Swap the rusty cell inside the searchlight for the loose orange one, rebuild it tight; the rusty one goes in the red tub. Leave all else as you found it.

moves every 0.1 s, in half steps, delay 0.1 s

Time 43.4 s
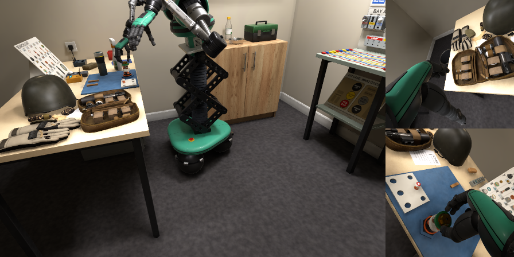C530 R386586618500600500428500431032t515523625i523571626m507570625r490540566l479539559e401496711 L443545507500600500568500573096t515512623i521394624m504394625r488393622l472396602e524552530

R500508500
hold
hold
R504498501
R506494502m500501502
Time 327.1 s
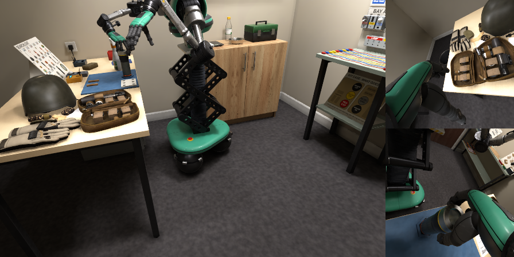C530 R386574619500600499595499470066t515506625i524588626m506588626r490540566l479539559e395515698 L441545510500600499569500573096t515512623i521394624m504394625r488393622l472396602e510562535

R497502497503384503500e513498386
R498502496502384504500t500504500i500496500m500495500
R497500495502382504500e522484408
R498502496502400504500t500504500i500495500m500495500
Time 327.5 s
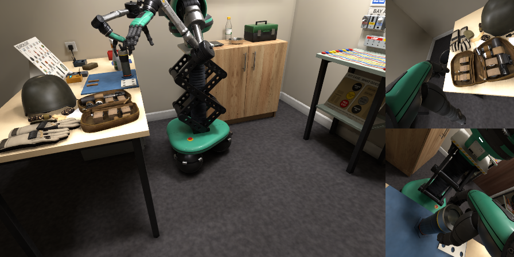C530 R386575618502600498588499547060t515509625i524585626m506584626r490540566l479539559e398515678 L441545510500600500569500573096t515512623i521394624m504394625r488393622l472396602e510561535

R497504497505442504500t500504500i500495500m500495500
R497508500i500495500m501495500
R497506500502500504500t499499500i500500499m501500500
Rt500506500i500497500m500497499r500500499l500501500
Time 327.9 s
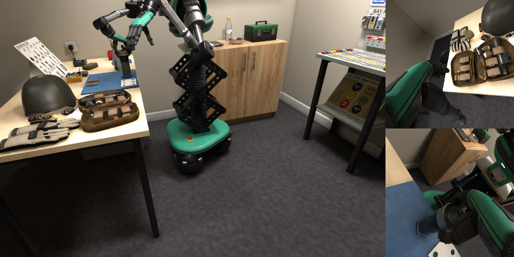C530 R386576618501600500574500568056t515511625i524582625m506582626r490540566l479539559e400515673 L441545510500600500569500573096t515512623i521394624m504394625r488393622l472396602e510562535

Rt501515498i499493499m500492498r500500497l500501498
R499500502500520500500t501522496i499489499m500488497l501500497
R499500504500562500500t501520497r500500497l501501497e488504535
R500500506500600500500t501521497i499487499m500486497r500500497l501501498
